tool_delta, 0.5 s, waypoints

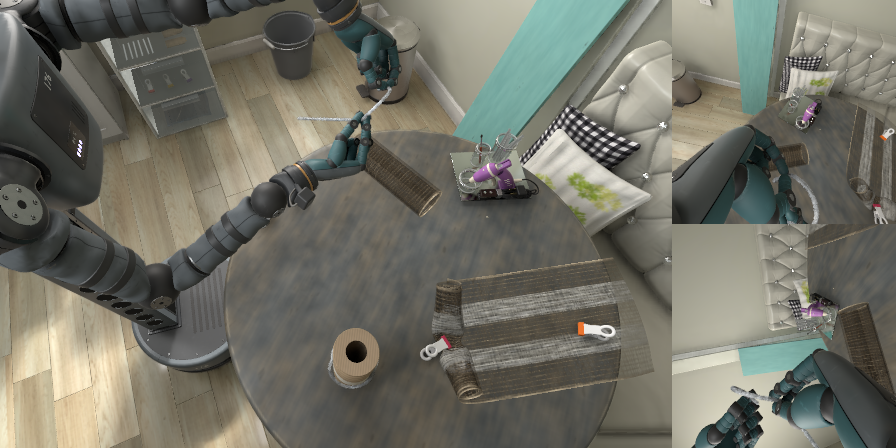R 47 534 485, 37 -46 81, 82 57 -5, 0, tips 15 40 125, 26 50 126, 6 50 125, -10 43 56, -22 42 51. L 89 496 519, 23 72 -66, -60 -43 -67, 0, tips 18 -37 107, 20 -52 109, 6 -45 63, -10 -43 56, -22 -42 51. Camera 1595, 0 89 46, 100 0 0

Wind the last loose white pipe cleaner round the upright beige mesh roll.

R527493497505532479500t501517494i496491497m499494497r500500500l500500500 L478507506486512442500t501487492i502512491m500500501r500500500l501501500
